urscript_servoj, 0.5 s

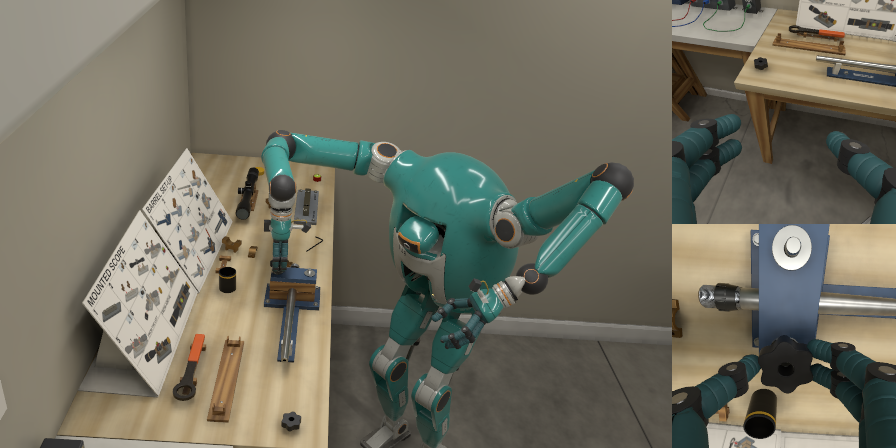R joints 98 68 -70 102 97 -91 5, 492 -218 127, 1 0 -100, 63 78 0, 38, tips 0 -28 145, 12 27 147, -12 28 147. L joints 23 140 -34 130 -123 -18 -37, 449 323 202, 68 -47 -57, -58 -82 -1, 71, tips 0 45 145, 12 -44 147, -12 -44 146. Torso joints 450. Base. Camera 1549 980 1186, -63 -59 -50, -71 70 7
servoj([1.7039, 1.1909, -1.2182, 1.7802, 1.6919, -1.5868, 0.0811]) # right
rq_move(178) # right
set_thumb([0.000, -0.028, 0.145]) # right
set_index([0.012, 0.027, 0.147]) # right
set_middle([-0.012, 0.028, 0.147]) # right
servoj([0.4066, 2.4421, -0.5910, 2.2641, -2.1405, -0.3199, -0.6513]) # left
rq_move(110) # left
set_thumb([0.000, 0.045, 0.145]) # left
set_index([0.012, -0.044, 0.147]) # left
set_middle([-0.012, -0.044, 0.146]) # left
set_torso([0.450])
set_base([0.000, 0.000, 0.0000])

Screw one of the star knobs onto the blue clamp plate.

servoj([1.7331, 1.1847, -1.2638, 1.7681, 1.7083, -1.5741, 1.1214]) # right
rq_move(208) # right
set_thumb([0.000, -0.008, 0.139]) # right
set_index([0.012, 0.011, 0.142]) # right
set_middle([-0.012, 0.010, 0.142]) # right
servoj([0.4048, 2.4401, -0.5892, 2.2645, -2.1404, -0.3175, -0.6519]) # left
rq_move(109) # left
set_thumb([0.000, 0.046, 0.145]) # left
set_middle([-0.012, -0.045, 0.146]) # left
set_base([0.000, 0.000, 0.0001])
